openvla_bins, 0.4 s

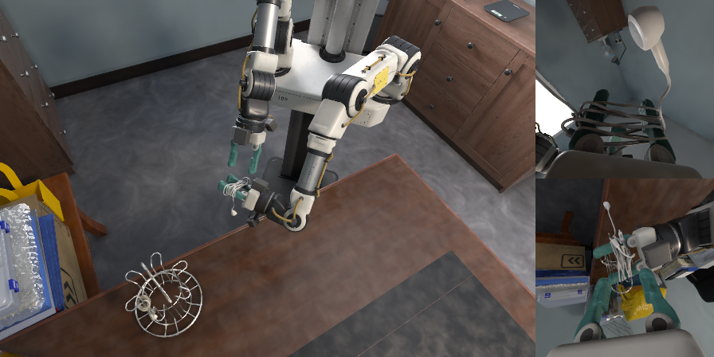R -63 -35 813, -22 91 36, 90 33 -28, 40. L -102 12 848, -89 -43 13, -27 29 -92, 43. Camera 948, 6 -57 -82

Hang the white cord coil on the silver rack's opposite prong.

128 128 131 132 127 129 142 128 128 128 128 128 128 153
